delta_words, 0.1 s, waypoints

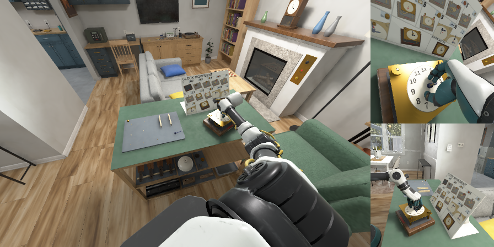R 273 601 670, 1 100 -2, 14 2 99, 30, tips 15 25 124, 24 69 126, 6 69 125, -10 40 66, -21 39 60. Base. Head -35 46. Camera 698, 0 72 69, 100 0 0

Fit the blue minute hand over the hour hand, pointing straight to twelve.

R left 4 up 25 near 1 ccw 1 open 1t500500500i500500500m500499500r500500500l500501499 B500500500
